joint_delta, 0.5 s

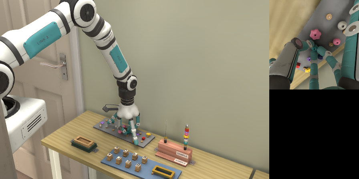R joints 27 62 89 0 28 9, 564 -251 25, 1 0 -100, 81 -59 1, 12, tips 0 -14 146, 106 -34 136, 9 12 146, -8 11 146, -105 -34 136. Torso joints 813. Base. Camera -585 -613 832, 86 25 -44, 28 -96 0

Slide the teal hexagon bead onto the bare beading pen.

R500482510500509500488t500504497i499500501m498497498r503496498l499500500 B500500500
